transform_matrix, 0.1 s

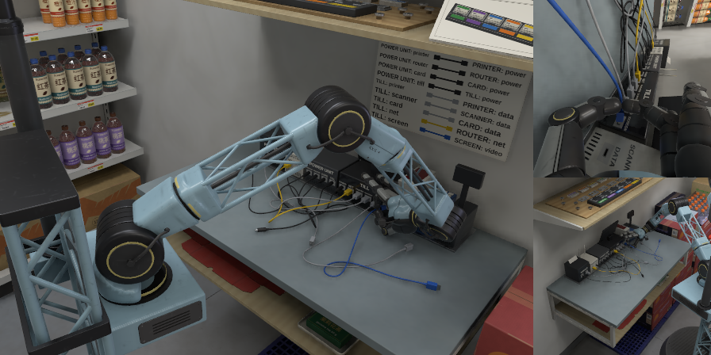R 829 38 56, 7 91 -40, 9 39 91, 0, tips 0 -13 158, 30 108 171, 0 9 160, -30 94 177. Base. Camera -126 -818 851, 47 73 -49, 85 -53 2
matrix: -0.994 0.089 0.065 0.829 0.095 0.394 0.914 0.038 0.056 0.915 -0.400 0.056; gripper: 0.000; thumb: 0.000 -0.013 0.158; index: 0.030 0.108 0.171; middle: 0.000 0.009 0.160; ring: -0.030 0.094 0.177
base: 0.000 0.000 0.000

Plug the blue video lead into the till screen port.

matrix: -0.994 0.089 0.065 0.832 0.095 0.394 0.914 0.039 0.056 0.915 -0.400 0.055; thumb: 0.000 -0.007 0.155; middle: 0.000 0.000 0.155; ring: -0.030 0.094 0.176
